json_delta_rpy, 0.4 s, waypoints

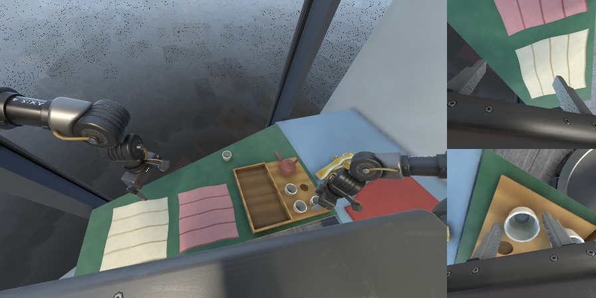R 275 -471 47, 0 0 -100, -71 71 0, 66. L 401 204 222, 0 0 -100, -89 45 0, 110. Base. Camera 124 -13 732, 60 -10 -79, -16 -99 0

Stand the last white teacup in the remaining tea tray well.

{"right": {"position": {"x": 27.6, "y": 30.5, "z": 57.8}, "rotation": {"roll": 0.0, "pitch": -0.2, "yaw": -0.1}}, "left": {"position": {"x": -0.3, "y": 0.4, "z": 0.2}}}
